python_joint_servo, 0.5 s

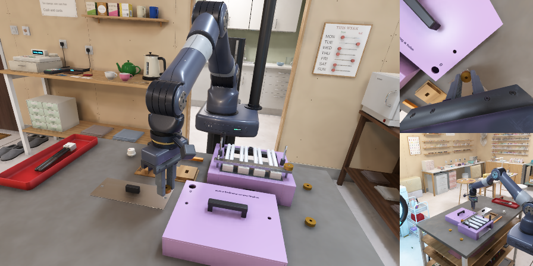R joints 6 63 52 0 65 -73, 659 -67 947, 0 0 -100, 92 -40 0, 23. Torso joints 591. Base. Camera 1094 84 1290, -91 -16 -39, -20 98 6
arm.servo_j([0.111, 1.094, 0.911, -0.004, 1.139, -1.274])
arm.gripper.move(0.023)
torso.move(0.591)
base.move(0.000, 0.000, 0.000)

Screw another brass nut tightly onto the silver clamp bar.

arm.servo_j([0.012, 0.798, 1.246, 0.000, 1.106, -2.063])
arm.gripper.move(0.019)
